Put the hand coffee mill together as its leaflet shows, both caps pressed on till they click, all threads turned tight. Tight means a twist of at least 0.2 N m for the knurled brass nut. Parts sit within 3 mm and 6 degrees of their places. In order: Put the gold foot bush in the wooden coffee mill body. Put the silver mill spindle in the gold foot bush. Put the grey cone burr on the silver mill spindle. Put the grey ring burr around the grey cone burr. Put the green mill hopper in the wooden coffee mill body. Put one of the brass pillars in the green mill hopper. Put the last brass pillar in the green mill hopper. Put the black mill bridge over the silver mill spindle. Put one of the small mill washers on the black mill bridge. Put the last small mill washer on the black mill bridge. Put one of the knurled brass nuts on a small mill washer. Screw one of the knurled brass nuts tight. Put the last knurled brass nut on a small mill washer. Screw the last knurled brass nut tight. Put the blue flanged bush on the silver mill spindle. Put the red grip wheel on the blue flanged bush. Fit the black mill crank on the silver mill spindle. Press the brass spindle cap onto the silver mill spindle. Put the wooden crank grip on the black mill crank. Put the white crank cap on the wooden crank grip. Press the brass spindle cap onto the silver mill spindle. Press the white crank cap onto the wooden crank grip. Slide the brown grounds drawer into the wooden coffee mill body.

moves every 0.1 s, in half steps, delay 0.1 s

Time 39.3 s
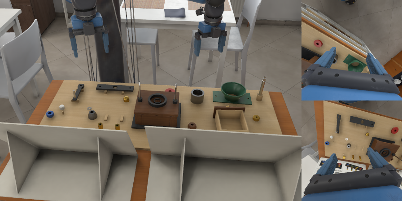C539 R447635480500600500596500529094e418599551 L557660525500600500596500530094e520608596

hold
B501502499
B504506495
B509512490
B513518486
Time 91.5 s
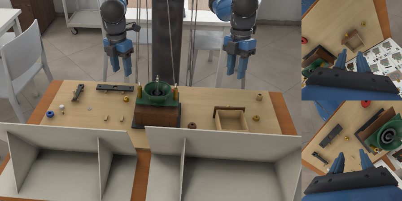C539 R471657484507600500577494436047e463618562 L570648465500598480564484424033e569618552

R467552555503566504500
R472558558503564504500
R474564561503564506500
R480570560503564506500
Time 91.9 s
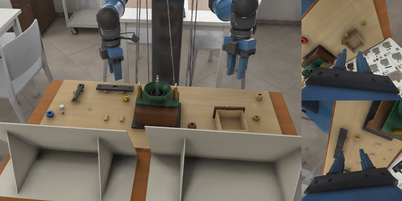C539 R463671497503600500531499405047e461620579 L570648465500598480564484424033e569618552

R487576553501560504500
R494566534500540502500
R497550515500522502500
R499526504
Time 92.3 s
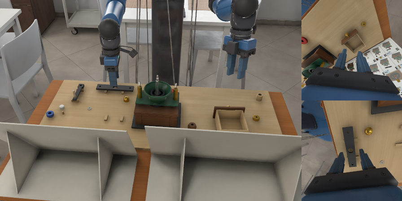C539 R461685507501600500495500400047e461620586 L570648465500598480564484424033e569618552

R500508502
hold
hold
R502510502
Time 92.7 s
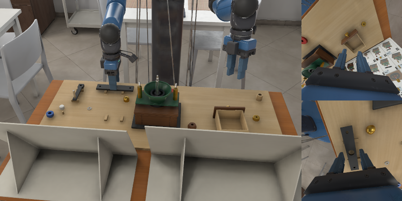C539 R461688507500600500491500400047e461620587 L570648465500598480564484424033e569618552

R502522502500502498500
R500522500
R500516498500500500460
R500508500500500500460
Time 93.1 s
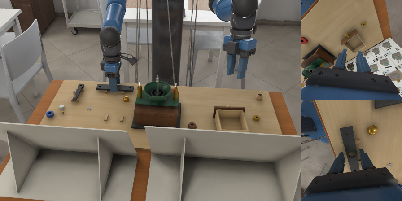C539 R461692507501600500491500400047e461620586 L570648465500598480564484424033e569618552

R500500500498500500460
hold
R500500502500500500460
hold
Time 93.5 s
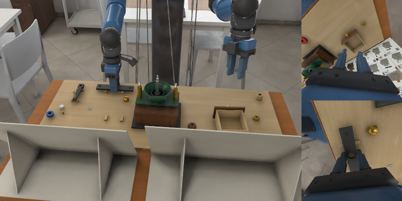C539 R461693507500600499491500400032e461620587 L570648465500598480564484424033e569618552

R500496500
R500472500500500500500
R501442494498500500500
R504412479494500499500
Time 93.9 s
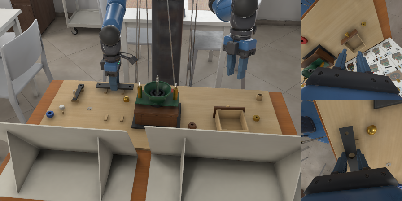C539 R461689507500600499491499400032e461620587 L570648465500598480564484424033e569618552

R510396462491500497500
R516396440491502497500
R523406425489502498500
R534414415489500498500
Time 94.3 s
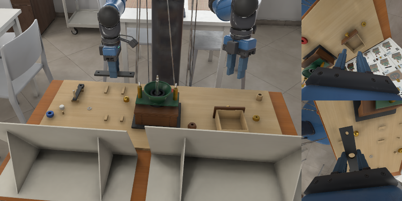C539 R464667497502600493490493401032e461620582 L570648465500598480564484424033e569618552

R541420412491500497500
R552426414491500497500
R563428420
R573430430496500499500
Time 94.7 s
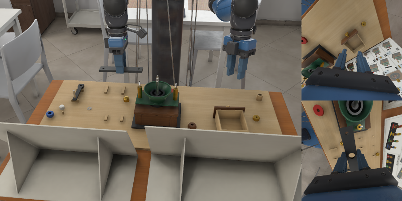C539 R474650478503599486490487401032e463619564 L570648465500598480564484424033e569618552

R583434441
R592444455504500501500
R594460471509500503500
R579490488511500502500
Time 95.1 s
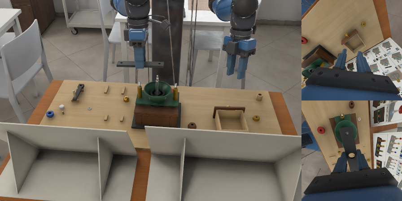C539 R493637466502599488489488401032e470612546 L570648465500598480564484424033e569618552

R557520500513500502500
R534550506513500502500
R515568505513500502500
R505566505508500501500
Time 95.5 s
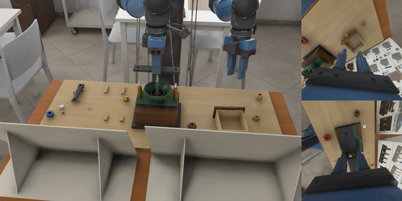C539 R504645466500600498489498401032e477608540 L570648465500598480564484424033e569618552

R500550502
R498526502
hold
hold
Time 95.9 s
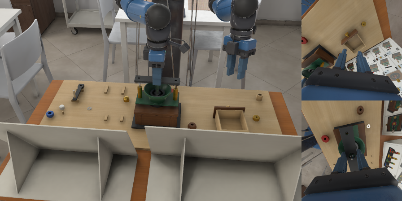C539 R504654466500600500489500401032e477609540 L570648465500598480564484424033e569618552

hold
R500498500
R500500500500500502500
R502500500501498504500
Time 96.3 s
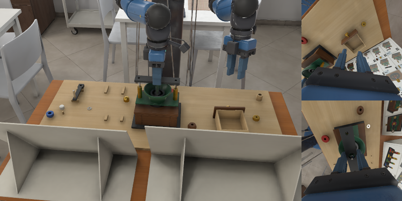C539 R504654466500600500489500401032e477609540 L570648465500598480564484424033e569618552

R502502500501498504500
R502506500
R500508500
R500506500
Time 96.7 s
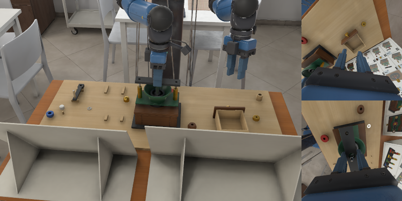C539 R505655466498600500490500400032e477608540 L570648465500598480564484424033e569618552

R498504500
hold
hold
hold
R502506502
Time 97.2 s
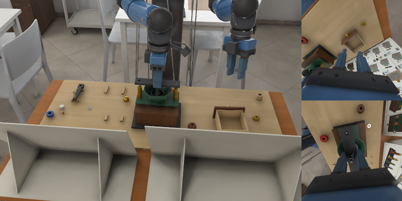C539 R504657466498600500490500400032e477609540 L570648465500598480564484424033e569618552

R504516501
R504520501
R504518501500498500513
R504510501
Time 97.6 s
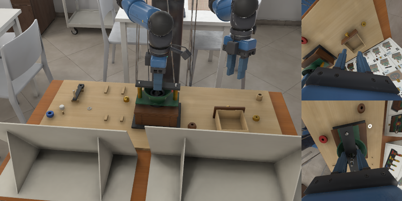C539 R505660466497600500490500400032e477609540 L570648465500598480564484424033e569618552

hold
R502502502
R500498502 L500500500500502500500
R494484501 L487504494502514498500
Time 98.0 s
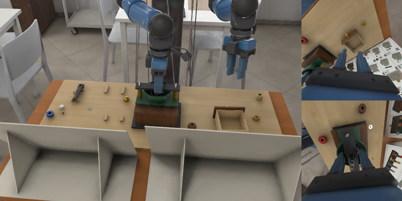C539 R505661466498600500491500400045e478609540 L570648465500598480564484424033e569618552

R482470501500496500500 L470510489503532493500
R450472505500490500500 L454516482504548489500
R416482509500482498500 L443518478506560489500
R393492513502476498500 L441516476506568489500
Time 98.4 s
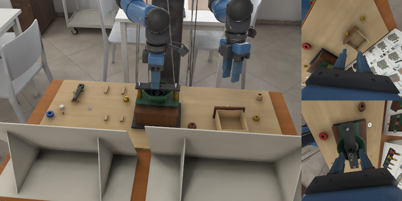C539 R500656467498600500495500400045e475610541 L565651463500598482544484412033e568617549

R381502515502472500488 L441512476504568489500
R377510516500472500500 L443512476505568491500
R375516518500470500500 L447512475507568493500
R378520522500470500500 L449510474507568493500
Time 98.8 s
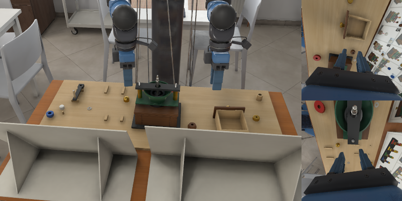C539 R475656469499600500515500401045e466613547 L551654457501599487493487401033e564615542

R380526523500474500500 L449510476505570493500
R386534522500476500500 L447510477505570493500
R398538522500478500500 L447510475505568495500
R430540518500486500500 L446510473506568497500
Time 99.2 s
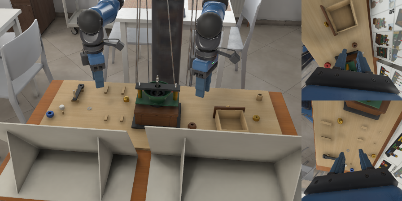C539 R448662474500600500535500406037e458616553 L540657452501600491443493418033e559611533

R463536511500492502500 L447512475506568497500
R487522504 L446514473506568497500
L446516471506568497500
L446522469504568499500
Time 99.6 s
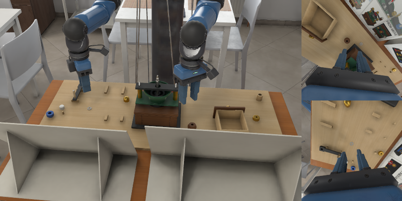C539 R438670477500600500542500409033e455616555 L528660446500600496409499458033e553604524

L446530473504564499500
L464536482502548500500
L483536493502528502500
L496522499500512502500
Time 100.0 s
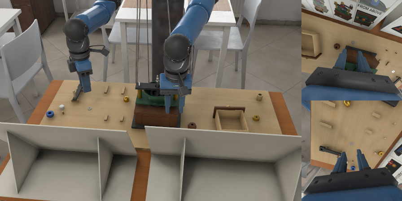C539 R438670477500600500542500409033e455616555 L517667440501600500400501503033e546595513

hold
L502500502
L500500502500500500500
hold
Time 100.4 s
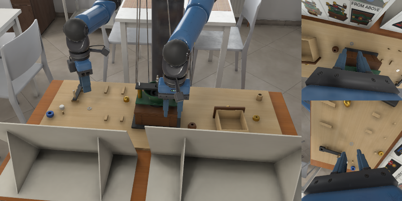C539 R438670477500600500542500409033e455616555 L517669439500600500400500509033e545593512

hold
hold
hold
R500504500 L502504500
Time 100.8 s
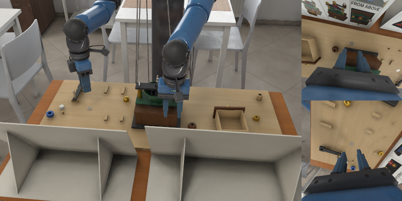C539 R438670477500600500542500409033e455616555 L516670439500600500400500509033e545593512

R500516502e500516500 L502516500e500516500
R500532502e500534500 L500532500e500536502
R500546500e500544500 L500546500e500542500
R500552498e500542500 L500552498e497538496
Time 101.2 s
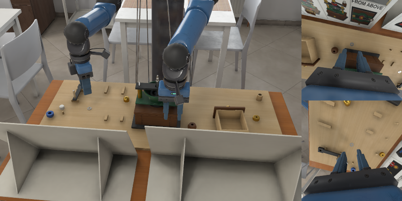C539 R438674477500600500542500409033e455620555 L517674440500600500400500509033e545597512

R500546500e500542500 L500546500e500540498
R500540500e500540500 L500538500e500542502
R500536500e500540500 L500536502e500542502
R500530502e500540500 L500530502e500542502
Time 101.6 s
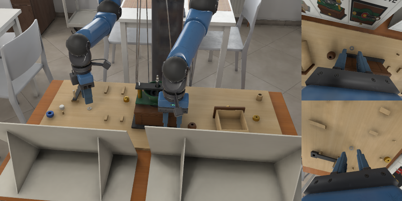C539 R438685477500600500542500409033e455631555 L517685439500600500400500509033e545608512

R500514502e500528500 L500516500e501532504
hold
hold
R500500500 L500500502
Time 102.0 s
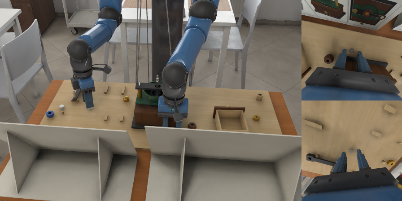C539 R438688477500600500542500409033e455635555 L517688439500600500400500509033e545612512

hold
hold
L500512502
L498528502
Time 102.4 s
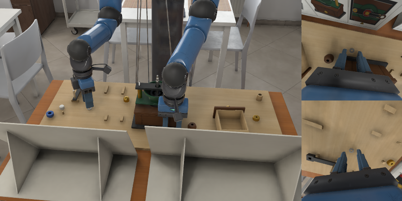C539 R438688477500600500542500409033e455635555 L517688439500600500400500509033e545612512

L498532500
L500526500
L500514500
hold
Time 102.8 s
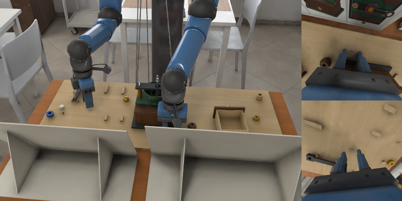C539 R438688477500600500542500409033e455635555 L516694440500600500400500509033e544609510

L500502500500500500467
hold
hold
hold
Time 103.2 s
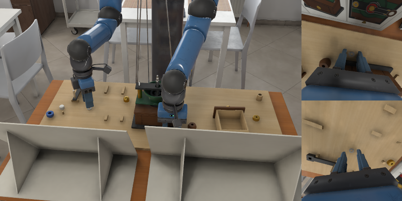C539 R438688477500600500542500409033e455635555 L516695440500600500400500509033e544609509

hold
hold
L500498500
L500486500
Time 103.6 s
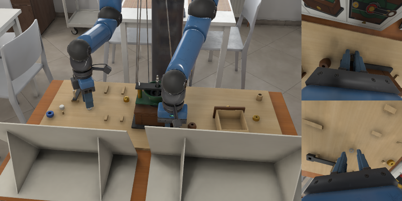C539 R438688477500600500542500409033e455635555 L516695440500600500400500509016e544609510

L500476500
L500476502
L500480502
hold
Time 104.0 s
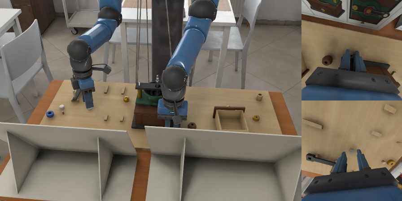C539 R438688477500600500542500409033e455635555 L516690440500600500400500509016e545611511

hold
L500500500
hold
R500496500 L500496502
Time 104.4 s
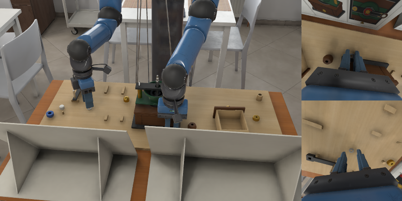C539 R438688477500600500542500409033e455635555 L516690440500600500400500509016e545611512

R500484500e500486500 L500484502e500488502
R500468500e500468500 L500468500e500470502
R500458502e500460500 L500458500e500460502
R500458502e500460502 L500458502e500462502
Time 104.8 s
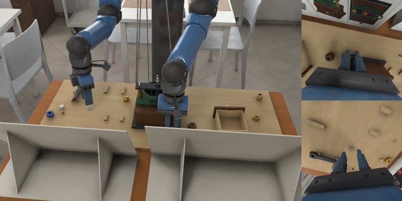C539 R438683477500600500542500409033e455632555 L516685440500600500400500509016e545609512

R500464502e500460500 L500464502e500460500
R500478500e500470500 L500478500e500470498
hold
hold
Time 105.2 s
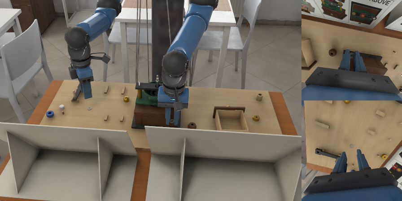C539 R438677477500600500542500409033e455623555 L516678440500600500400500509016e545600512

hold
hold
hold
R500522502 L503488506500486500500
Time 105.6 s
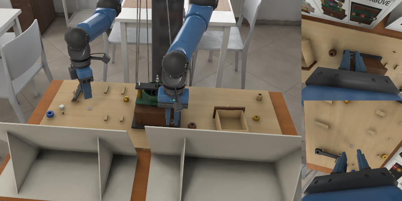C539 R438677477500600500542500409033e455624555 L516679440500600500400500509016e545600512

R502546502 L504476510500470500500
R502552502 L504464513500456500500
R500542500 L505458517500446500500
R500524500 L506456521500440498500
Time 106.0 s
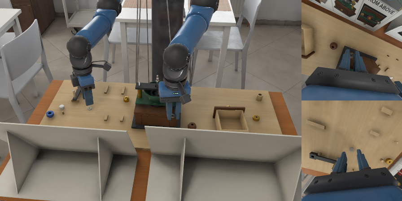C539 R438687477500600500542500409033e455624555 L517671442500600500403500477016e547606517

L504456524502438498500
L504456524500436500500
L505458526500436500500
L505460530502438500500
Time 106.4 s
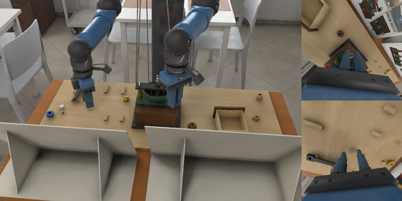C539 R438688477500600500542500409033e455624555 L518663447500600499421500439016e548609521

R500500500 L506458533502438500500
L507460539500436500500
L506464546500438500500
L505476554502444500500
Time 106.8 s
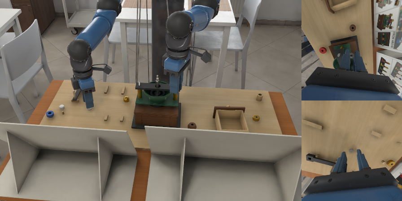C539 R438688477500600500542500409033e455624555 L520654455500600499459499409016e549613526

L503490554502450500500
L503508538500466500500
L501518518500482500500
L501514506
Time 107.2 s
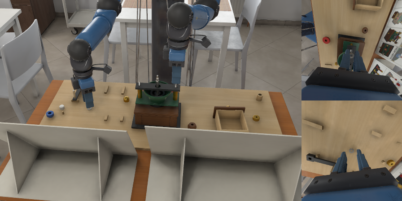C539 R438688477500600500542500409033e455624555 L520653465500600499489499401016e551617534

hold
hold
hold
hold
L504498499
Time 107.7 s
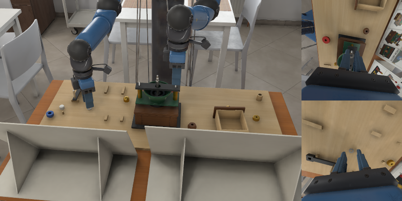C539 R438688477500600500542500409033e455624555 L520654465500600500491500400016e552618535

L508500497500500498500
L506506497
L502510500
L500510500
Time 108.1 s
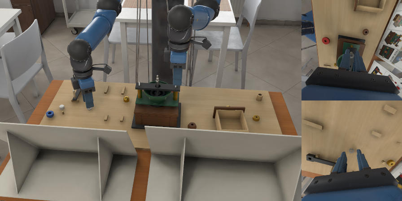C539 R438688477500600500542500409033e455624555 L521655464501600500491500400016e552618535

L500510500
L500510500
L500510500
L500510500
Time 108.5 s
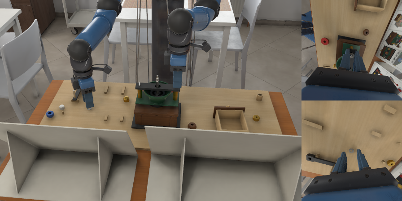C539 R438688477500600500542500409033e455624555 L521657464501600500491500400016e552618535

L500510502
hold
hold
L500500500
